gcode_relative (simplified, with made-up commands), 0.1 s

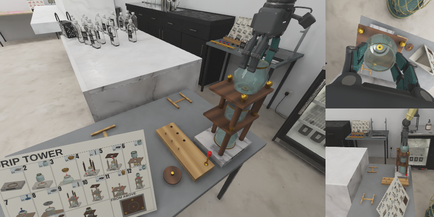R 453 -471 1189, 0 -1 -100, 45 89 -1, 72. Camera 480 78 1382, 39 -67 -64, -87 -50 0

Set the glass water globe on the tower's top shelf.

G91 G1 X0.1 Y-0.4 Z-2.3 A0.0 B0.0 C0.0 S61.8
